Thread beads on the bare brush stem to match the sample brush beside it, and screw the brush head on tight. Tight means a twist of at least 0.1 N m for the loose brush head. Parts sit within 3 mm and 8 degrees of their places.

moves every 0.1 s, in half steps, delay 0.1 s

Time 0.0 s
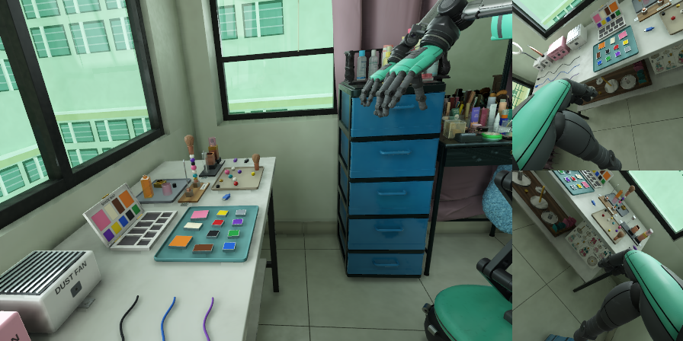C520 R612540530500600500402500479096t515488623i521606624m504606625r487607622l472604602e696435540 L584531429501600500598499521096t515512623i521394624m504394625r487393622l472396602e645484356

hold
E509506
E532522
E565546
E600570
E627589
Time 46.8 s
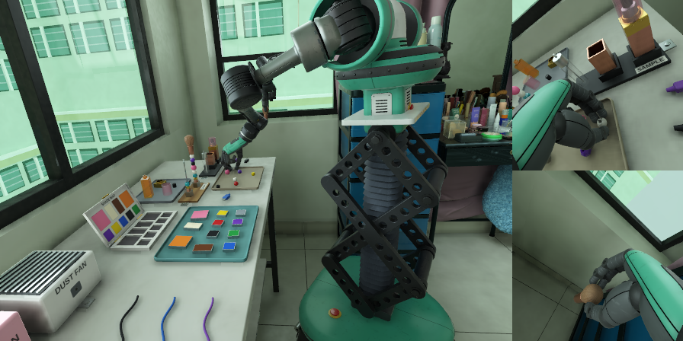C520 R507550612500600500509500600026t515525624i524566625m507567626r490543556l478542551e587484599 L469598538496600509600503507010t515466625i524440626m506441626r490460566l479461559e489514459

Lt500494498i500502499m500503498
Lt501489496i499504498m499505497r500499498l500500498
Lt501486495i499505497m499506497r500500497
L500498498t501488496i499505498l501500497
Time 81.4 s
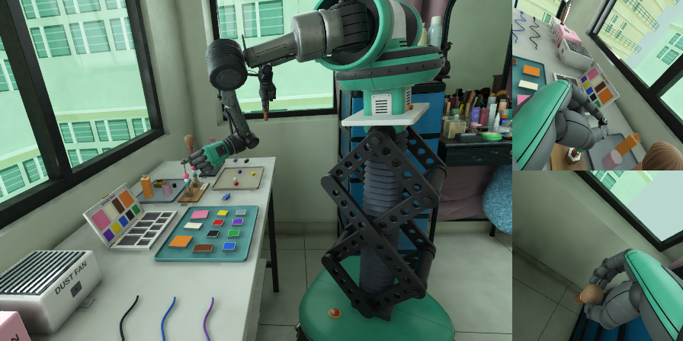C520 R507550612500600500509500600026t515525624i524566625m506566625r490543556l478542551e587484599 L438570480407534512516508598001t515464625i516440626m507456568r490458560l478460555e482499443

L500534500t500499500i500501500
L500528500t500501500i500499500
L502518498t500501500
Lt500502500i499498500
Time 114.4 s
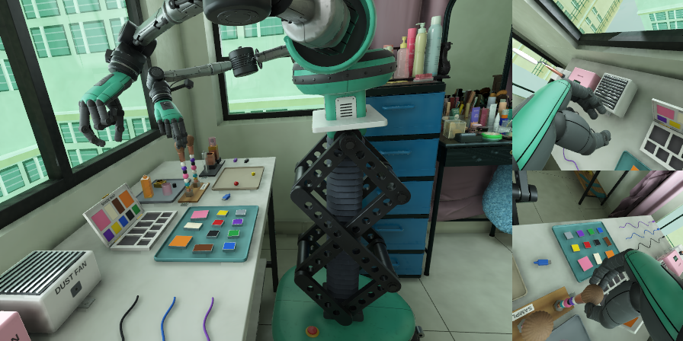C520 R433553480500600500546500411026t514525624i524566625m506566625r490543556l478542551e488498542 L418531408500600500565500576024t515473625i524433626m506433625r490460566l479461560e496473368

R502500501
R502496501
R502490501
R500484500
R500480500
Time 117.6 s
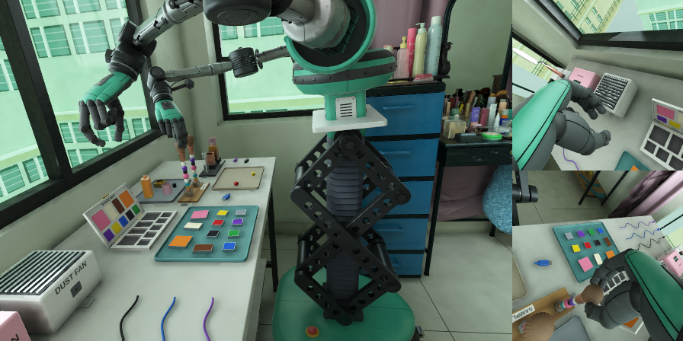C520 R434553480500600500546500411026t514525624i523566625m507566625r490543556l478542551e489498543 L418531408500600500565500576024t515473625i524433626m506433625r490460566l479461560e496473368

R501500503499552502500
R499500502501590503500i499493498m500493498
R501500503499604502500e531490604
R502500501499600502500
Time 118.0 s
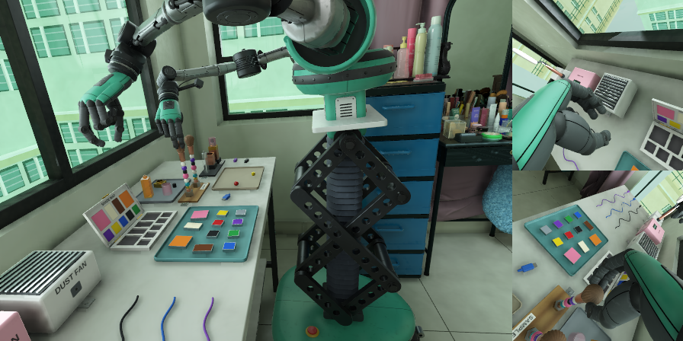C520 R434552480500600500506500400026t514525624i524566625m506566625r490543556l478542551e491500554 L418531408500600500565500576024t515473625i524433626m506433625r490460566l479461560e496473368

R501500498499594502500
R499500497499588502500
R499500497499586502500t503515497e508486520
R498498499499588502500e503506504
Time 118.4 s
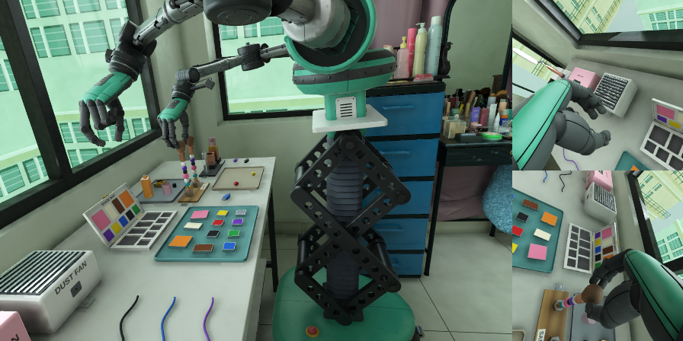C520 R434552480500600500445500416026t514525624i524566625m506566625r490543556l478542551e495493567 L418531408500600500565500576024t515473625i524433626m506433625r490460566l479461560e496473368

R496498500499594502500
R496496500498598504500
R496496498498608504500e479508450
R496494498499616502500t502513497m500494498
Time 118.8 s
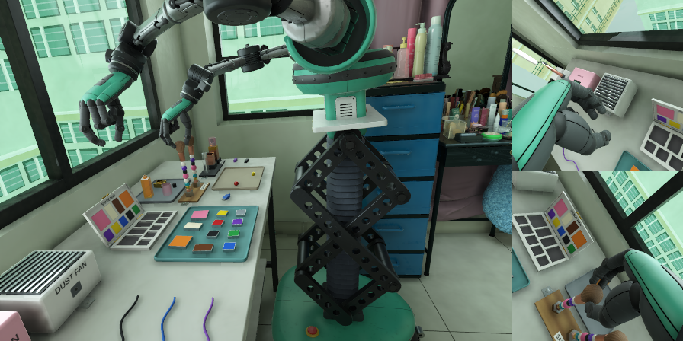C520 R434553480500600499406500467026t514526624i524566625m506566625r490543556l478542551e495495566 L418531408500600500565500576024t515473625i524433626m506433625r490460566l479461560e496473368

R496494498501620503500
R498494499502620501500t502512497i499494499e475514398
R500496500502618501500t502511497i499495499m500495498
R502496501502618501500t502510498e489512388
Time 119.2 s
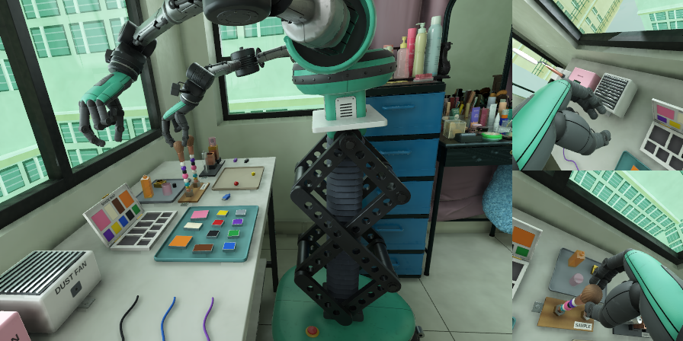C520 R433553480500600499412500547025t514526624i524565625m507566625r490543556l478542551e490498550 L418531408500600500565500576024t515473625i524433626m506433625r490460566l479461560e496473368

R504498502501620498500t502509498i499496499m500496499e495498384
R505496503501606498500t501506499i499497499m500497499e500488398
R506496501503564499500t500502500i500499500m500499500
R504498500503524499500t500499500i500501500m500501500
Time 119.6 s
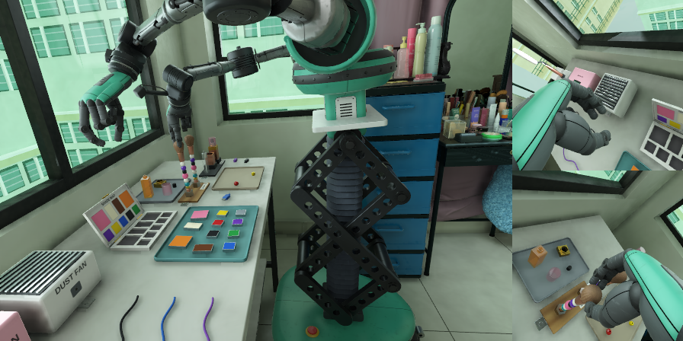C520 R433553480500600499468501595025t515526624i523566625m507566625r490543556l478542551e488498528 L418531408500600500565500576024t515473625i524433626m506433625r490460566l479461560e496472368

Rt500499500i500502500m500502500
Rt500498500i500503500m500502500
Rt500498500i500503500m500503500
Rt500494500i500507500m500507500r500499502l500499501
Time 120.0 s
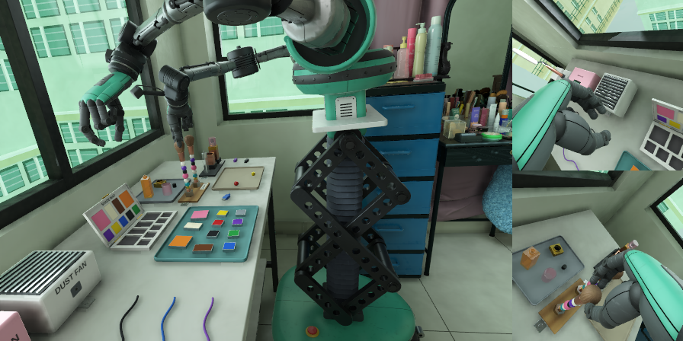C520 R434553481500600500472500596029t514524624i523568625m507568625r490543556l478542551e489498525 L418531408500600500565500576024t515473625i524433626m506433625r490460566l479461560e496473368

Rt501495500r500497503l500499504
Rr500499505l500499503
Rr500499503l501499505
Rr500501505l501499504
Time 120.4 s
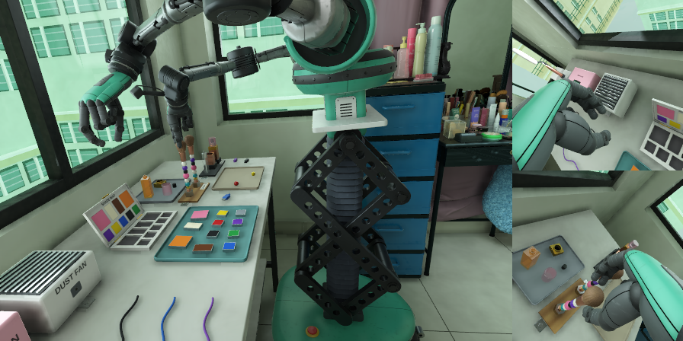C520 R434553480500600500472500596041t515519624i523574625m507575625r490541560l478540554e489498525 L418531408500600500565500576024t515473625i524433626m506433625r490460566l479461560e496473368

Rr500499505l500500503
Rr500499505l500500502
hold
hold
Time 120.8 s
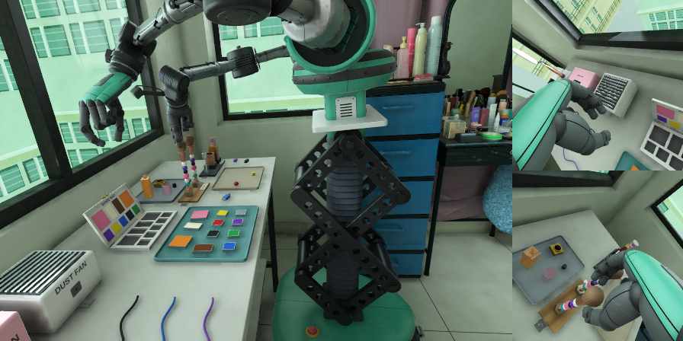C520 R434553480500600500472500596041t515519624i523574625m507575625r490540565l478540558e489498525 L418531408500600500565500576024t515473625i524433626m506433625r490460566l479461560e496473368

R503498499500492500500l501500501
R506496497500480500500
R506498497500454500500l501499501e495486545
R503498499500430500500
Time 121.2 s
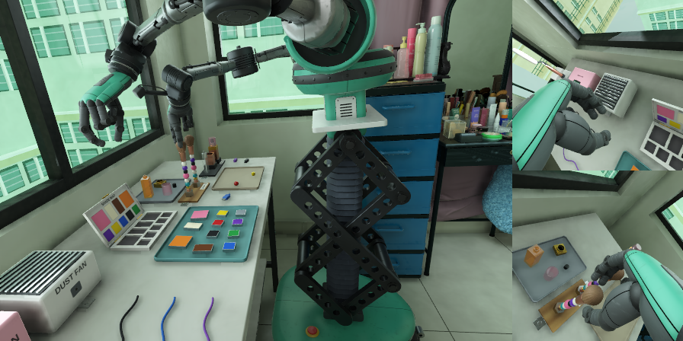C520 R434552480500600500463500593041t515518624i523574625m507575625r490540566l479540559e488498527 L418531408500600500565500576024t515473625i524433626m506433625r490460566l479461560e496473368

R499500502498410499500
R499500502499400497500
R501500503501396498500e509478598
R501500503500396500500
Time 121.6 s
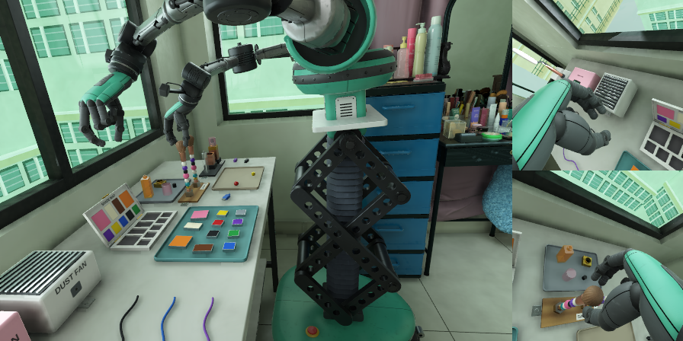C520 R434552480500600500415500552041t515518624i523574625m507575625r490540566l479539560e488495542 L418531408500600500565500576024t515473625i524433626m506433625r490460566l479461560e496472368

R499502502499394497500
R499502502499394497500e526486579
R499502502501394498500
R499500502498396499500
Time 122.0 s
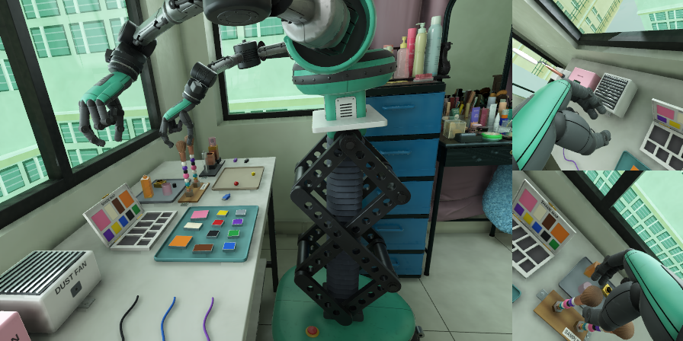C520 R435552480501600500402501480041t515518624i523574625m507575625r490540566l479539560e492491560 L418531408500600500565500576024t515473625i524433626m506433625r490460566l479461560e496473368

R499502502499404497500e515484535
R498500504498414499500
R497500501499418497500
R497500501497418496500
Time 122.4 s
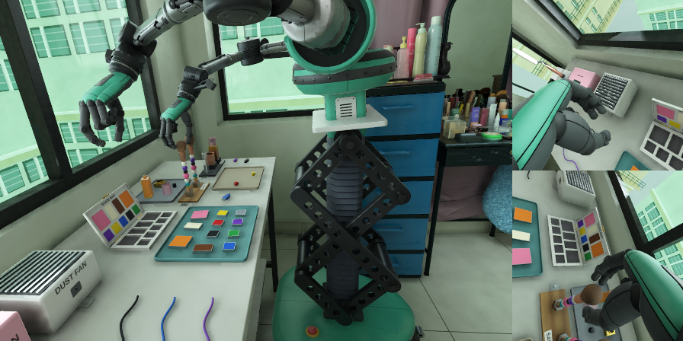C520 R435552481500600500434500424041t515518624i523574625m507575625r490540566l479539560e495488568 L418531408500600500565500576024t515473625i524433626m506433625r490460566l479461560e496473368

R498500499499418497500
R499500502498410499500
R500500500499400497500
R500500500499394497500
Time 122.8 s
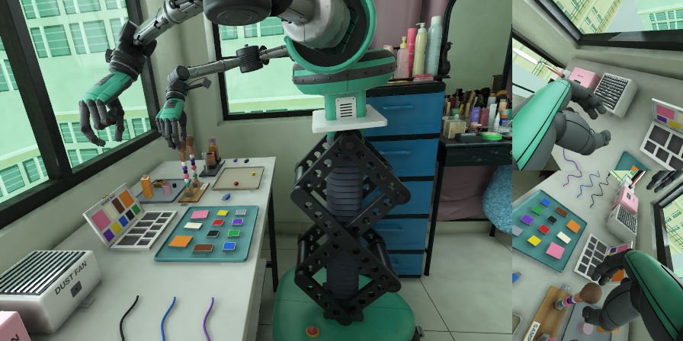C520 R434552481500600500489500401041t515518624i523575625m507575625r490540566l479539560e494495563 L418531408500600500565500576024t515473625i524433626m506433625r490460566l479461560e496473368

R499498497498396499500t500502500i500499500m500498500
R501498498498430499500t500505500i500495500m500495500
hold
R501498503502498501500t500504500i500495500m500495500
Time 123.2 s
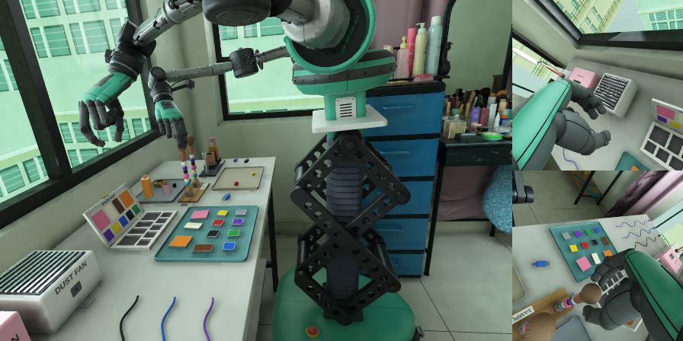C520 R434552480501600499545498411035t515521624i523572625m507572625r490540566l479539560e489499545 L418531408500600500565500576024t515473625i524433626m506433625r490460566l479461560e496473368

R501498503502510501500t500504500i500495500m500496500
R499500502502544501500t500504500
R497502501504584502500t500502500i500499500e523498594
R500502500501604503500t501510498i499496499m499496499r500501498l500501498
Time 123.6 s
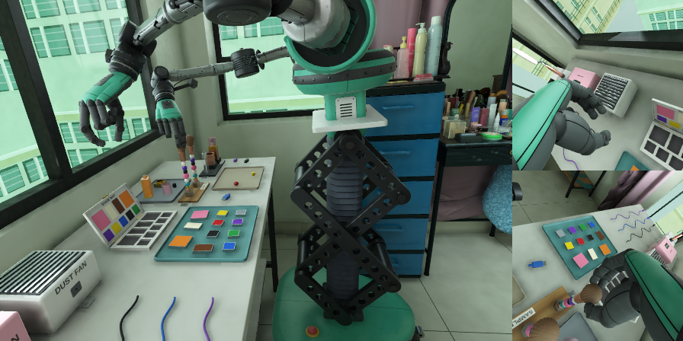C520 R433552480500600500527500404028t515525624i524567626m507567625r490540566l479539560e490499548 L418531408500600500565500576024t515473625i524433626m506433625r490460566l479461560e496473368

R504500502500604504500t502518495i499492498m499492497r500500497l500500497e527472586
R503500499498598504500t502519494i499491497m499491496r500500497
R501500498498590504500t503518495i499489497m500491497r500500497l501500497
R501500498497586501500t502516496r500500497
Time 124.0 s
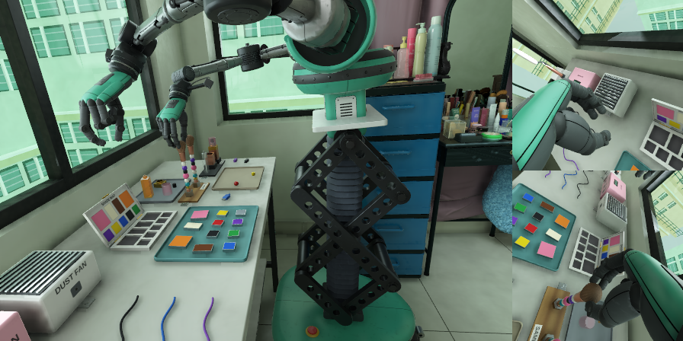C520 R434552481500600500458500409024t514527624i524567625m506566624r490540563l479539557e495494565 L418531408500600500565500576024t515473625i524433626m506433625r490460566l479461560e496472368

R501498498499586502500r500500497l501501498
R501498498499590502500i498490498m500493498r500500497l500500498
R499496497498594504500t503513497i499492498m500495498l500500498
R499496497498602504500t503512497i499493498r500501497l500500498
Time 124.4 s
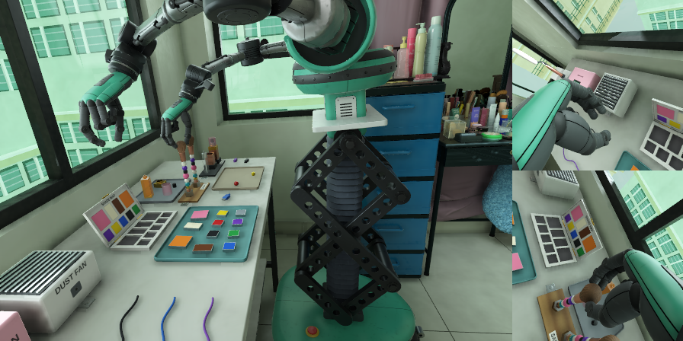C520 R435552481500600500414500449024t514527624i524567625m506565625r490540560l479540554e495489567 L418531408500600500565500576024t515473625i524433626m506433625r490460566l479461560e496472368

R497496496499612502500t503509498i499494499m500496499l500501498e472506433
R500494496499618502500t502508499i499495499m500498500
R499494497501620503500t502507499r499501499
R502494496502620501500t501506499i499496499m500498499l500501499e480520392
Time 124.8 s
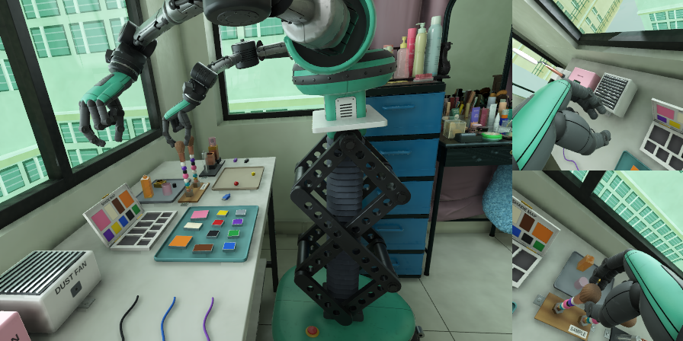C520 R434553480500600499403500524025t515526624i524567626m506565625r491541558l479540552e490491556 L418531408500600500565500576024t515473625i524433626m506433625r490460566l479461560e496473368

R502496496500618500500t501504499i499497499m500499499r499501500l500501500
R504496497500618500500t501503499i499498499r500501501l500500502e497522385
R505498498501610498500t501502500r500500501l500499501
R505498498501570498500t500501500i500499500
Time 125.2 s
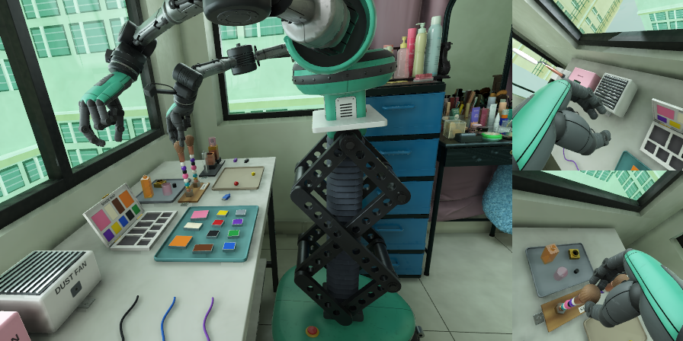C520 R434552480499600499451501587024t515526624i523566625m506565625r490542558l478541553e488496535 L418531408500600500565500576024t515473625i524433626m506433625r490460566l479461560e496473368

R504502500t500499500i500501500m500501500r500500499l500500499
R501502503501500498500t500498500i500502500r500500499
R501502503501486498500t500498500i500503500m500503500
R500502500500448500500t500497500i500503500m500503500
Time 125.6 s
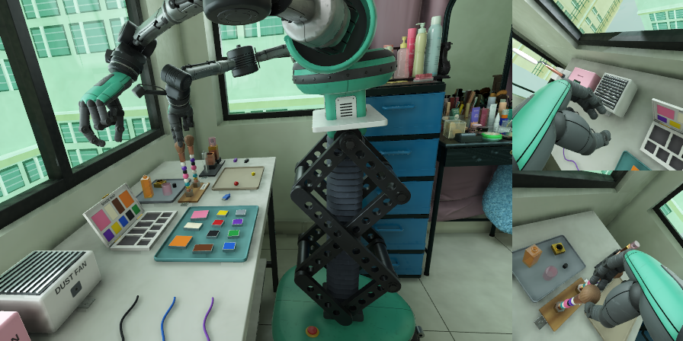C520 R434552480500600499468501595027t515525624i523567625m506566625r490542557l478541552e488497526 L418531408500600500565500576024t515473625i524433626m506433625r490460566l479461560e496472368

R500500500500410500500t500495500i500506500m500507500r500499501l501500501e493478587
R501500503501388498500t500494500i500506500m500507500r500498503l501499504
R500500504501384498500r500499506l500499503
R499500502501382498500e516476606
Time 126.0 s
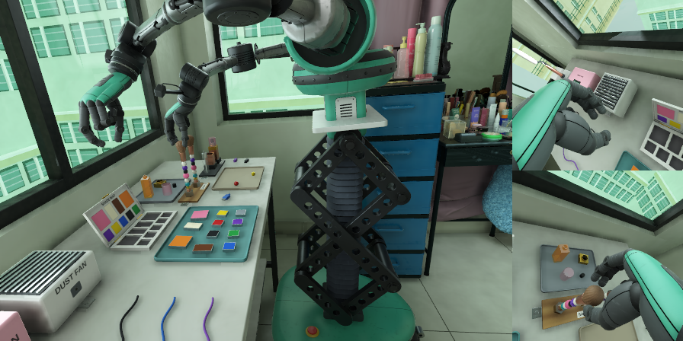C520 R434553480500600500413500550040t514519624i524574625m506574625r490540561l478540555e488493545 L418531408500600500565500576024t515473625i524433626m506433625r490460566l479461560e496473368

R499500502501382498500t501500500r500500504l500500502
R502502501499382497500
R501502503499386497500r500500502e530488577
R499502502499396497500r500500502l501500502
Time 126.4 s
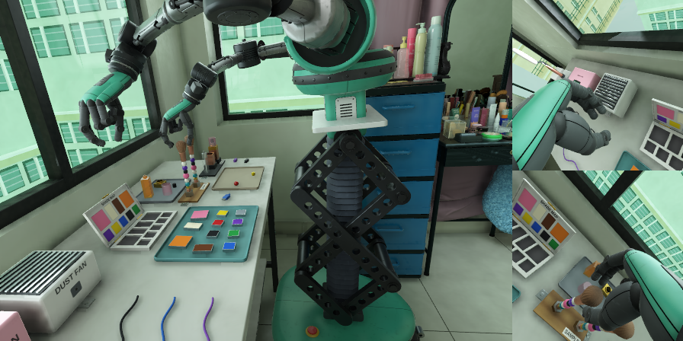C520 R435553480500600500402501480041t515519624i524575625m506575625r490540564l478540557e492491560 L418531408500600500565500576024t515473625i524433626m506433625r490460566l479461560e496473368

R498500504499408497500e514480533
R499502502499414497500
R496498500498418499500l500500501
R496498500497420496500
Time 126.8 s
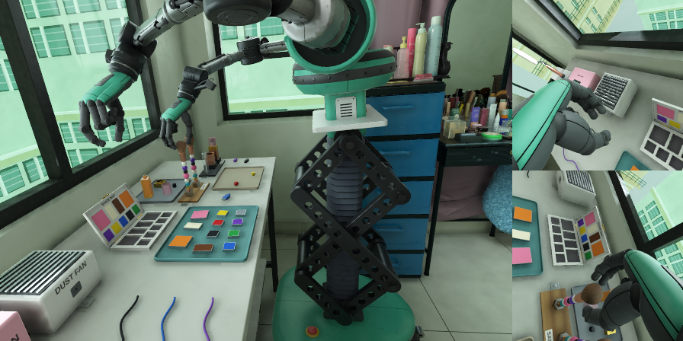C520 R435553480500600501434501424041t515519624i524575625m506575625r490540566l479540558e495488567 L418531408500600500565500576024t515473625i524433626m506433625r490460566l479461560e496473368

R498498499497416496500
R500500500498408499500l500499501e489568456
R501500498498400499500
R500502500499392497500
